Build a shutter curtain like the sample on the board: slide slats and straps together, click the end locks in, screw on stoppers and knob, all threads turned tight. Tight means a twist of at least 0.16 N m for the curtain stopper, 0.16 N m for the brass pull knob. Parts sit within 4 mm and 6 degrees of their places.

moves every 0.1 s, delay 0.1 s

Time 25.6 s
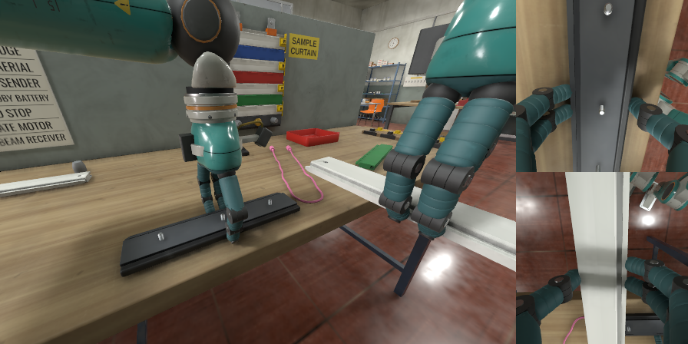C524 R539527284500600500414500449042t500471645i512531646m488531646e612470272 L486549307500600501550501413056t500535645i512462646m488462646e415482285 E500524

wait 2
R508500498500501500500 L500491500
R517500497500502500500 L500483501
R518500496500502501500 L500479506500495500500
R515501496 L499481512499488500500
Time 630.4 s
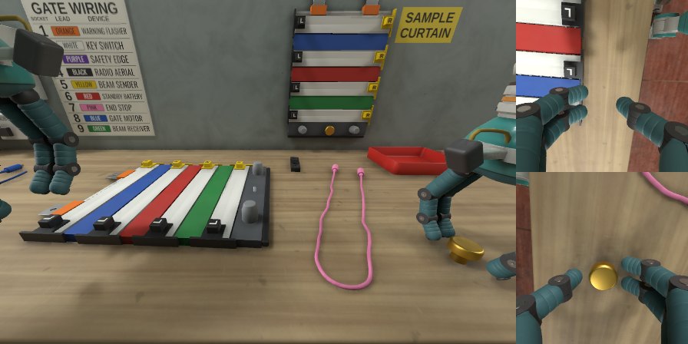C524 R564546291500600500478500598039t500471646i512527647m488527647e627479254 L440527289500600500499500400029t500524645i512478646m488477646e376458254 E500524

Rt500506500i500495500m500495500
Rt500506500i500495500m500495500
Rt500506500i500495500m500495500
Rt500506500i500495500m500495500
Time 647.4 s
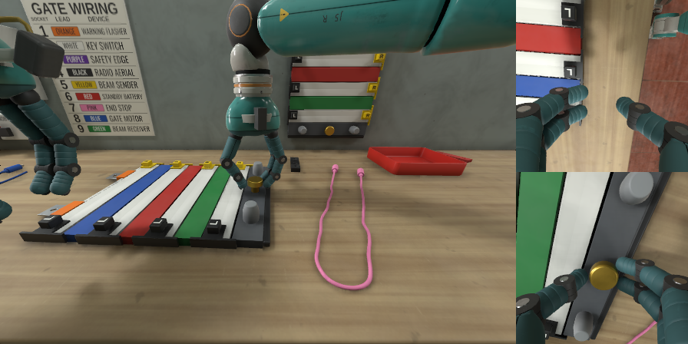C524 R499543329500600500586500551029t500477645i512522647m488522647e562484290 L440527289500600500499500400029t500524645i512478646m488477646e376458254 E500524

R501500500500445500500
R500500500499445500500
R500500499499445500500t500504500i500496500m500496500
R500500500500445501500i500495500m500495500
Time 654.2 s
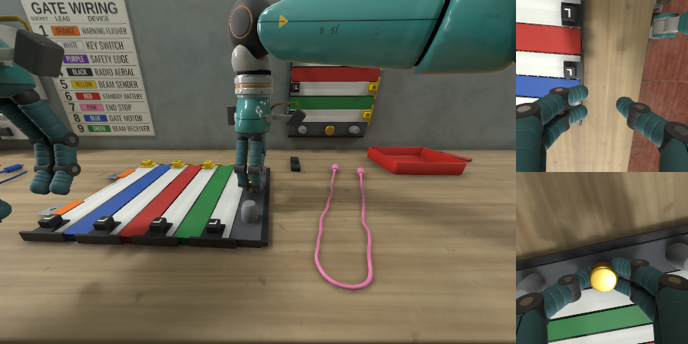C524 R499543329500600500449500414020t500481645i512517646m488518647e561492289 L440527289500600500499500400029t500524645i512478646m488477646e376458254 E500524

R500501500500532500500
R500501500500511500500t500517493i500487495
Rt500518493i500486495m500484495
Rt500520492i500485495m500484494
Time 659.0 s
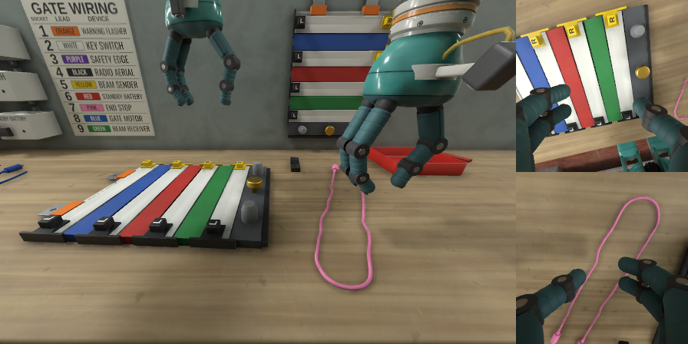C524 R547529298499600500401499488033t500475645i512525647m488525647e614483269 L478504342501600499599499483064t500541645i512460647m488460646e429453287 E500524

R536496477500496500500 L511493516501488500500
R527496482 L505497508501494500500
R518497489499499499500 L501499503
R509499495
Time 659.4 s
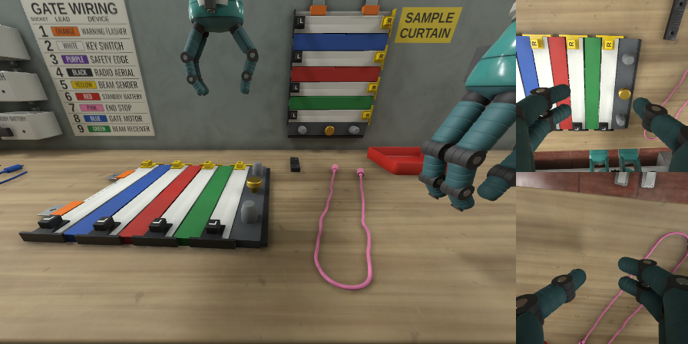C524 R559527291500600500401500485033t500475645i512525647m488525647e625479257 L482502346501600499600499495064t500541645i512460647m488460646e437452288 E500524

hold
hold
hold
hold
L500506492500492499500t500496500i500504500m500504500
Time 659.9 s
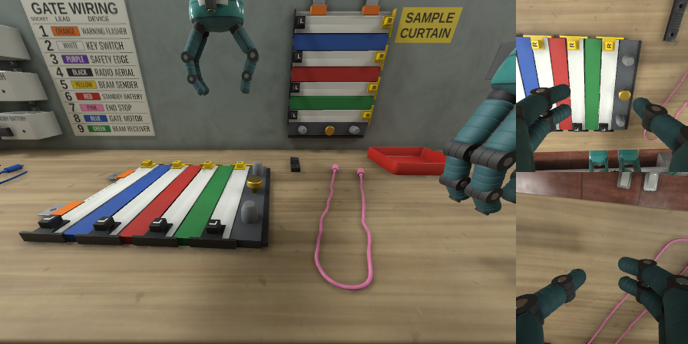C524 R560527290500600500401500484033t500475645i512525647m488525647e626478257 L481502346501600500600499494064t500541645i512460647m488460646e436452288 E500524

L500512483500483498500t500488500i500512500m500512500
L499518474501474496500t500488500i500512500
L499522467501468494500t500499500i500501500m500501500
L499525464501465494500t500492499i500506499m500506499
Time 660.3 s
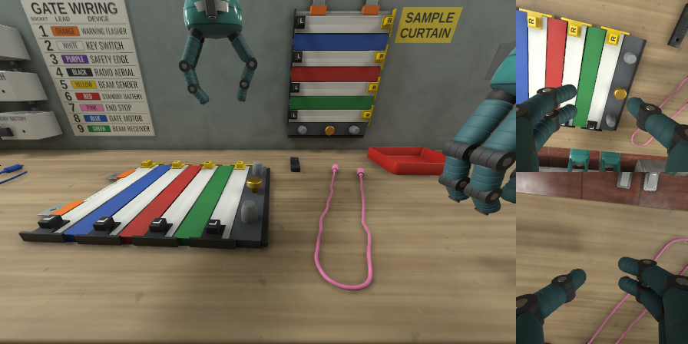C524 R560527290500600500401500484033t500475645i512525647m488525647e626478257 L482508338505600502597495524045t500531645i512469647m488469646e422454286 E500524

L500525463502464495500t500497500i500504500m500503500
L501525462502464495500t500492498i500507499m500507499e473499490
L501526462503464495500t500483495i500514497m500514497
L501526462504464496500t500497500i500502500m500502500
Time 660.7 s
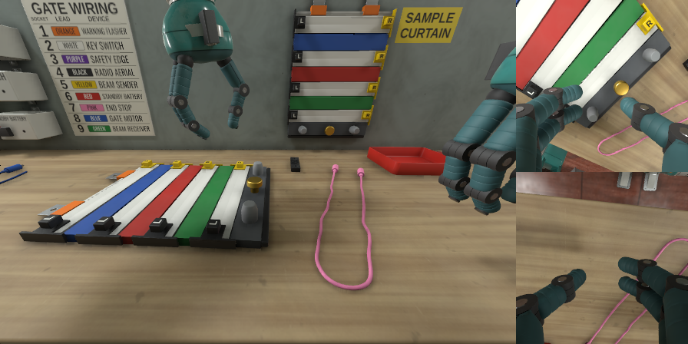C524 R560527290500600500401500484033t500475645i512525647m488525647e626478257 L482520322510599511570485570035t500526644i512474646m488473646e409454281 E500524

L501526463504465497500t500505502i500498501m500498501
L501524464504465498500i500494502
L501523467504467498500
L501518474504475499500
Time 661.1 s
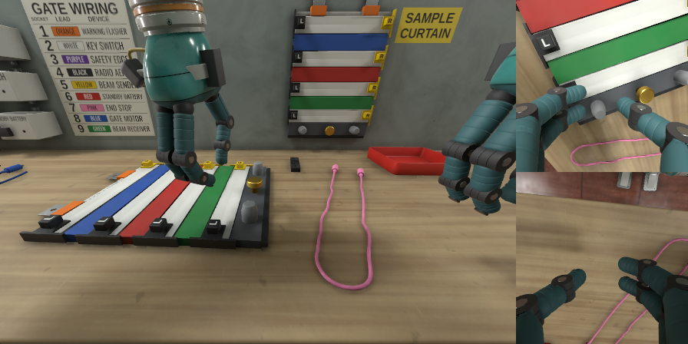C524 R560527290500600500401500485033t500475645i512525647m488525647e626478257 L483532304505597524520475595036t500527645i512474647m488474646e409456281 E500524

L500512483502483499500
L500506492501491500500
L500502498500497500500
hold
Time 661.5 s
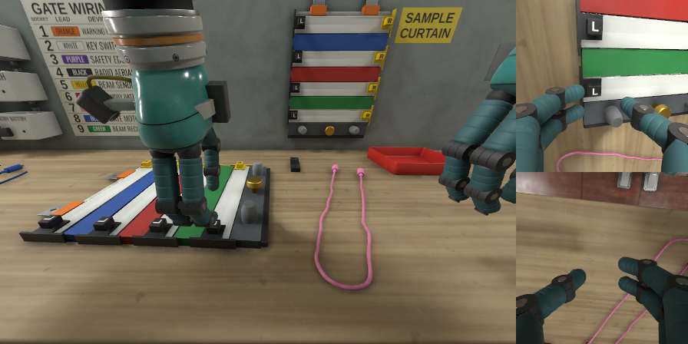C524 R560527290500600500401500484033t500475645i512525647m488525647e626478257 L483535300501596527505473596037t500528645i512474647m488474646e411458283 E500524

hold
L501507500495500500500
L502513500491499500500
L502515500493499500500
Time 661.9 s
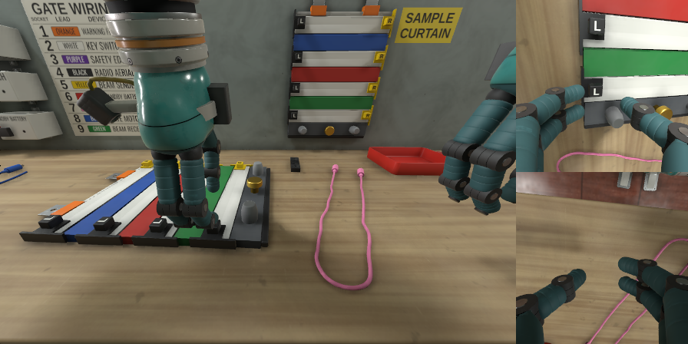C524 R560527290500600500401500484033t500475645i512525647m488525647e626478257 L483538300501598520504480598037t500528645i512474647m488474646e411460283 E500524

L502514500496500501500
L501514500
L500513500500500500500e502505502
L500512499e501504501
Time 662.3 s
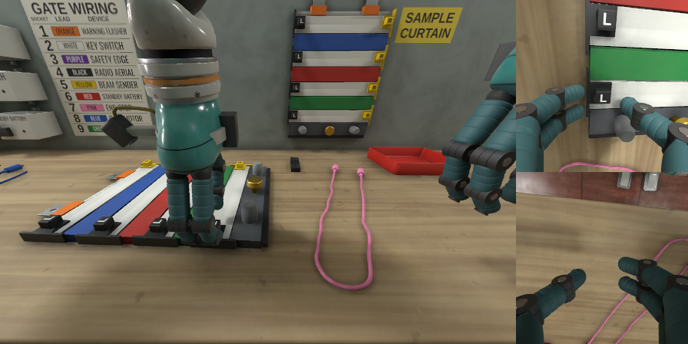C524 R560527290500600500401500484033t500475645i512525647m488525647e626478257 L483544299500599517504483598037t500528645i512474647m488474646e413463284 E500524

L500510500
L500506500
hold
hold
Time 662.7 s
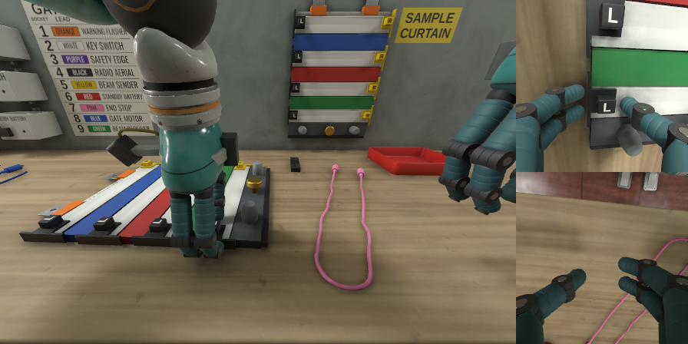C524 R560527290500600500401500484033t500475645i512525647m488525647e626478257 L484547299501599517504483598037t500528645i512474647m488474646e413465285 E500524

Lt500496500i500505500m500503500
Lt500495500m500504500
Lt500495500i500505500m500504500
Lt500495500i500505500m500504500
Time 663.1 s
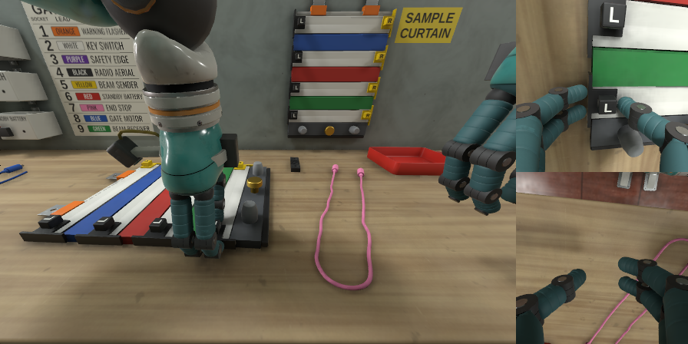C524 R560527290500600500401500484033t500475645i512525647m488525647e626478257 L484547299501599517504483598029t500523645i512478647m488477646e413465285 E500524

Lt500495500i500502500m500504500
Lt500495500i500500499m500504500
Lt500497499i500504499m500501500
Lt500493497i500508497m500505498
Lt500488496i500512497m500509497
Lt500488495m500510496
Lt500488496i500511497m500510497
hold
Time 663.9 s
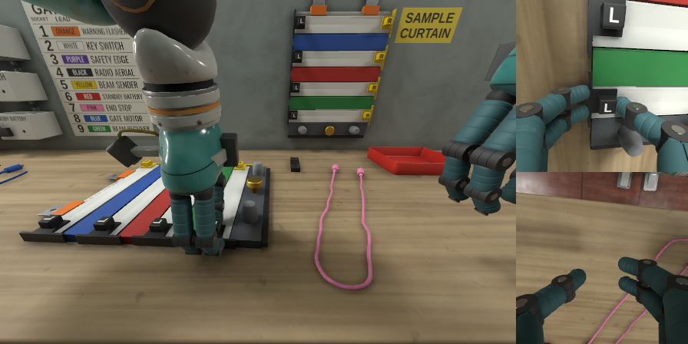C524 R560527290500600500401500484033t500475645i512525647m488525647e626478257 L483547299501598517504483598024t500520645i512480647m488480646e413465285 E500524

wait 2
L501500498
L502500497
L502500497
hold
L501500499t500490497i500508498m500506498
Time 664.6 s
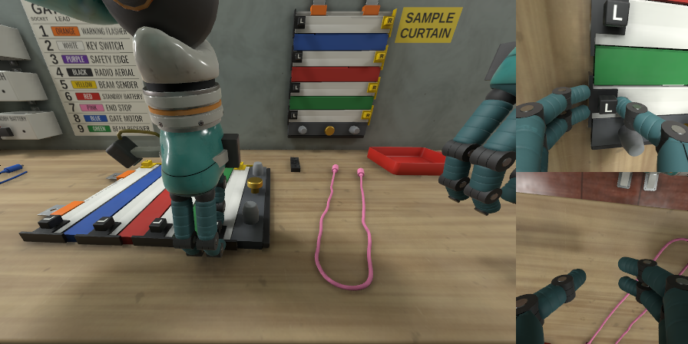C524 R560527290500600500401500484033t500475645i512525647m488525647e626478257 L484547298500598517504483598024t500521645i512480647m488480646e414465285 E500524

Lt500497499i500503499m500502499
Lt500501500i500499500m500499500
Lt500502500i500498500m500498500
Lt500503500i500497500m500497500
Lt500504500i500496500m500495500
Lt500504500i500495500m500496500
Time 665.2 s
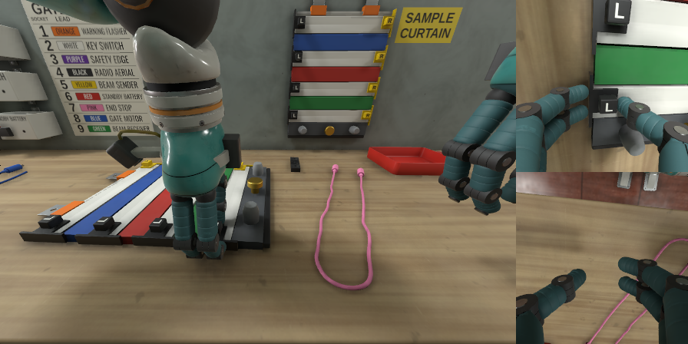C524 R560527290500600500401500484033t500475645i512525647m488525647e626478257 L484547298501599517504483598032t500525646i512476647m488476646e414465285 E500524

hold
hold
hold
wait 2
L500491500
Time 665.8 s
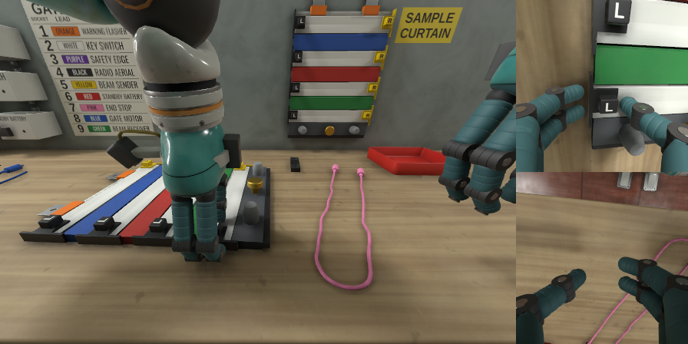C524 R560527290500600500401500484033t500475645i512525647m488525647e626478257 L484547298501599517504483598037t500527646i512473647m488474646e414465285 E500524

L500481500500499500500t500504500i500496500m500495501
L499475501499495500500t500512500i500488500m500487501
L498473503498490500500t500514500i500487500m500486500
L497473508498479500500t500510500
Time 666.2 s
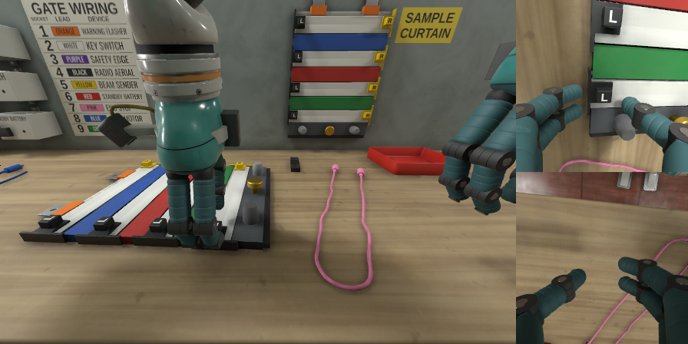C524 R560527290500600500401500484033t500475645i512525647m488525647e626478257 L484537299499599516496484599055t500537646i512465647m488465647e413459284 E500524

L496474511497469500500e504484499
L496475512496465499500e503485498
L495476512496464498500e500487497
L495475512496464498500
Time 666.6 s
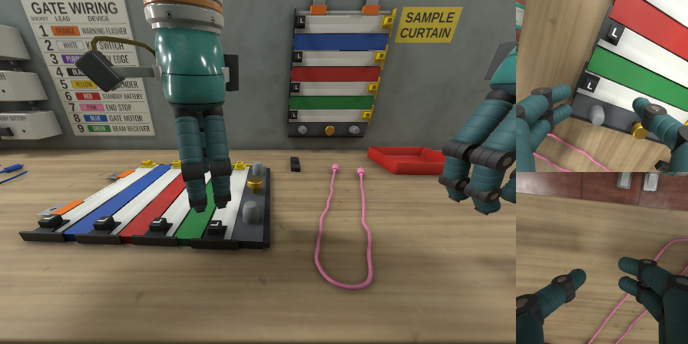C524 R560527290500600500401500484033t500475645i512525647m488525647e626478257 L482527303495599510454488588064t500541646i512460647m488460646e413453283 E500524

L495476512496464498500
L495475512497464498500
L494476512498465497500
L494476511498466497500
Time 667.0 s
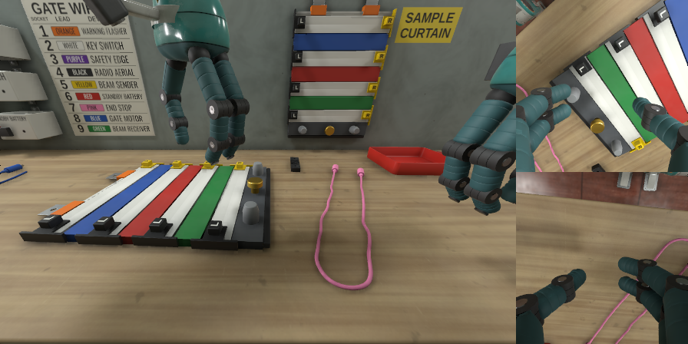C524 R560527290500600500401500484033t500475645i512525647m488525647e626478257 L480516308495600502414495551064t500541646i512460647m488460646e413448281 E500524

L495478510498468497500
L497483508499475497500
L497489506500483498500
L498494503500491499500
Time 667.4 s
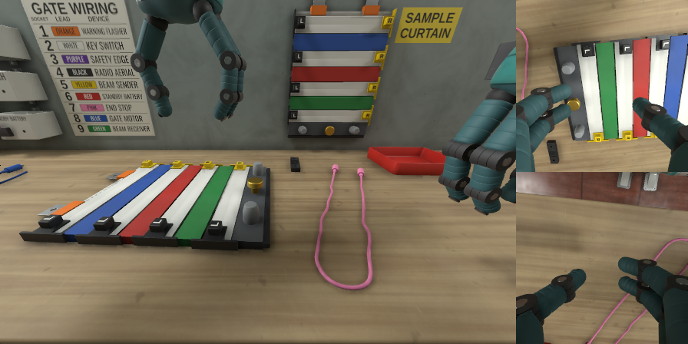C524 R560527290500600500401500484033t500475645i512525647m488525647e626478257 L477507312500600499400500508064t500541646i512460647m488460646e411445279 E500524

hold
hold
hold
hold
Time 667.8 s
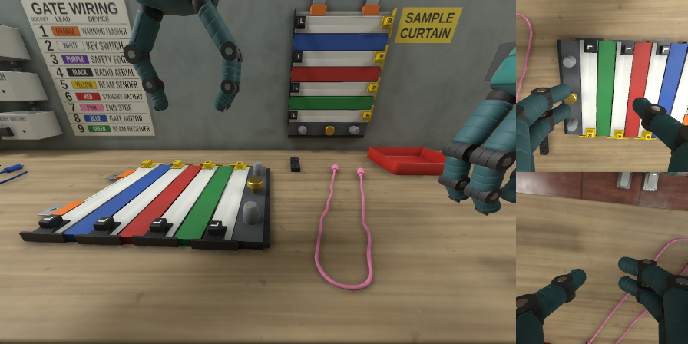C524 R560527290500600500401500484033t500475645i512525647m488525647e626478257 L477506313500600499400500506064t500541646i512460647m488460646e411445279 E500524

hold
hold
hold
hold
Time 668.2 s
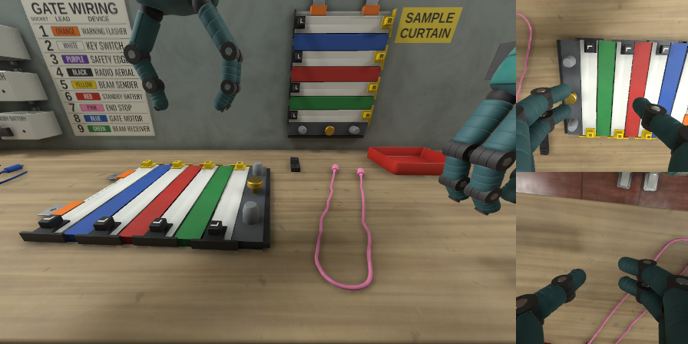C524 R560527290500600500401500484033t500475645i512525647m488525647e626478257 L477506313500600499400500506064t500541646i512460647m488460646e411445279 E500524

hold
hold
hold
hold
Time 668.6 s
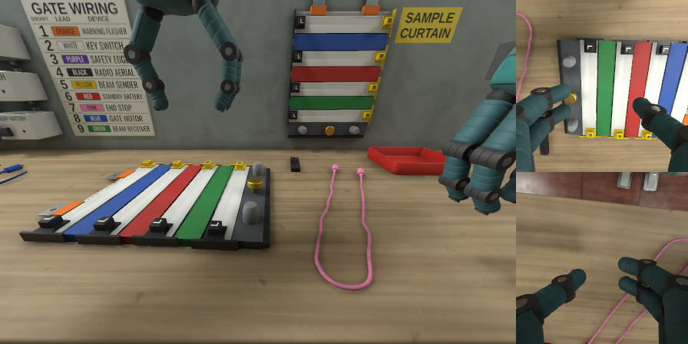C524 R560527290500600500401500484033t500475645i512525647m488525647e626478257 L477506313500600499400500506064t500541646i512460647m488460646e411445279 E500524

done
